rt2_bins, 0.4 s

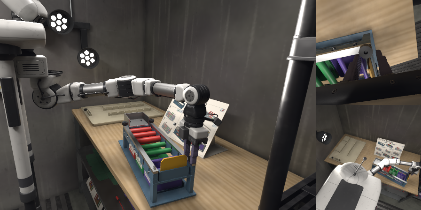R 619 -542 157, -2 0 -100, -17 -99 0, 34. Base. Camera 178 -1011 516, 52 81 -27, 85 -53 4

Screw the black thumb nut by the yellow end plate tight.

0 130 134 128 128 128 128 182 128 128 128
